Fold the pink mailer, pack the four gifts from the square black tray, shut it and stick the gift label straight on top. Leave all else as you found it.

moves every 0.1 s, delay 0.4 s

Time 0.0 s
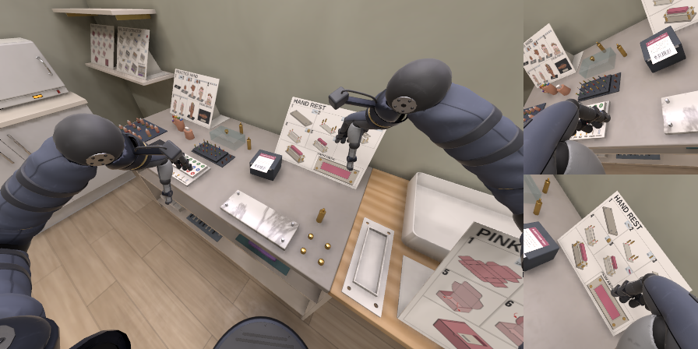C544 R557571346500600500510500600096t515488623i521606624m504606625r487607622l472604602e618559286 L447584330500600500490500400096t515512623i521394624m504394625r488393622l472396602e379578283 E506544

hold
E492498
E470494
E439489
E405483
E377478
E359474
E351472
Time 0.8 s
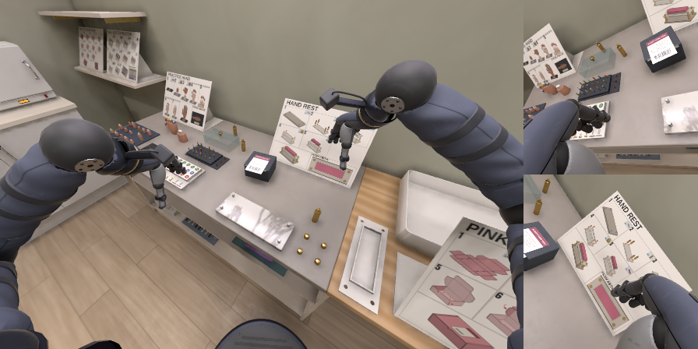C543 R545571351500600500499500600096t515488623i521606624m504606625r487607622l472604602e612560298 L437584323500600500500500400096t515512623i521394624m504394625r488393622l472396602e374578270 E500543

E356473
E372476
E398481
E433488
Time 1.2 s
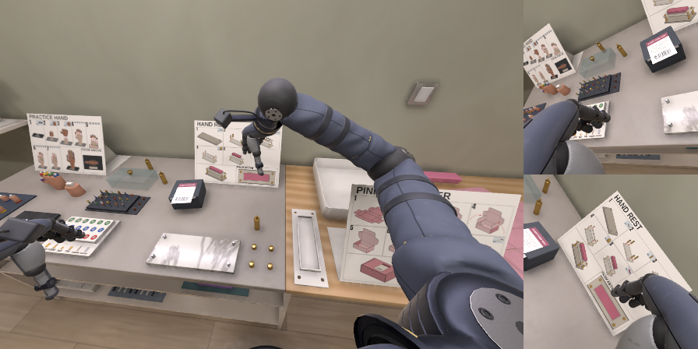C538 R484573357500600500453500588096t515488623i521606624m504606625r487607622l472604602e568561340 L401586282500600500546500411096t515512623i521394624m504394625r488393622l472396602e370580206 E472538

hold
hold
hold
hold
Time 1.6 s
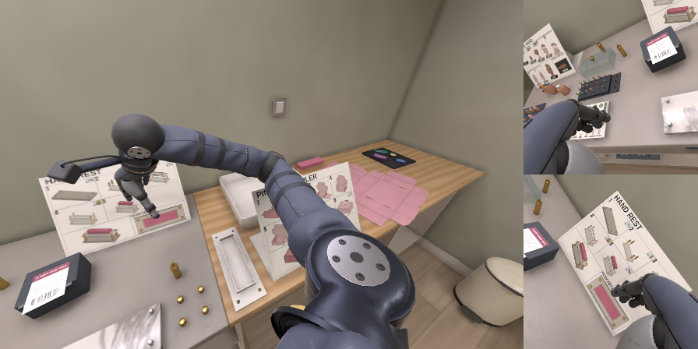C532 R419575327500600500413500550096t515488623i521606624m504606625r487607622l472604602e498564358 L388588220500600500587500450096t515512623i521394624m504394625r488393622l472396602e403582139 E440532

hold
hold
hold
E489505
E465517
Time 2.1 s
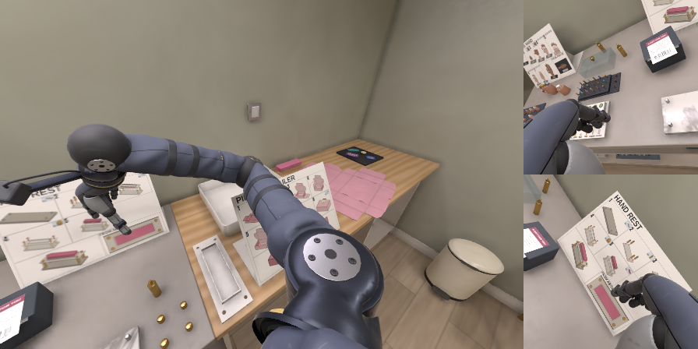C531 R414576322500600500411500545096t515488623i521606624m504606625r487607622l472604602e492564357 L389589214500600500589500455096t515512623i521394624m504394625r488393622l472396602e408583134 E437532

E437531
E419541
E421540
E445528
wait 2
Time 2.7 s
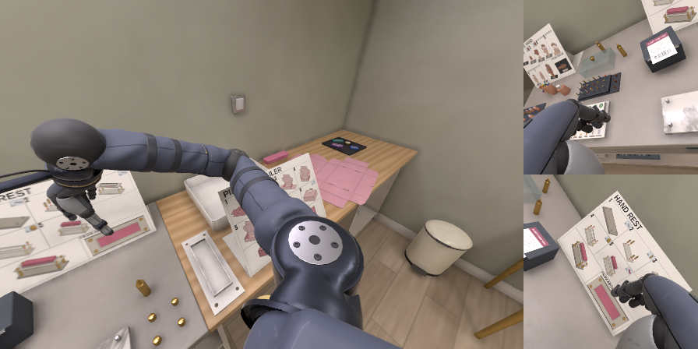C536 R400574308500600500405500531096t515488623i521606624m504606625r487607622l472604602e471562355 L393587197500600500595500469096t515512623i521394624m504394625r488393622l472396602e424581121 E428536

hold
hold
hold
hold
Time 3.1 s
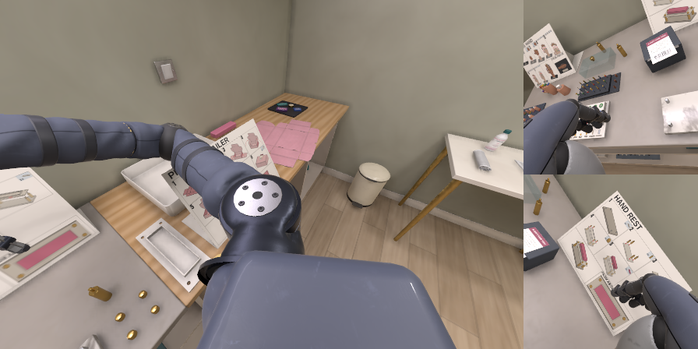C543 R385571283500600500400500508096t515488623i521606624m504606625r487607622l472604602e443560346 L403585174500600500600500492096t515512623i521394624m504394625r488393622l472396602e451578107 E415543

hold
B493500500
B480500500
B465500500
B453500500
B444500500
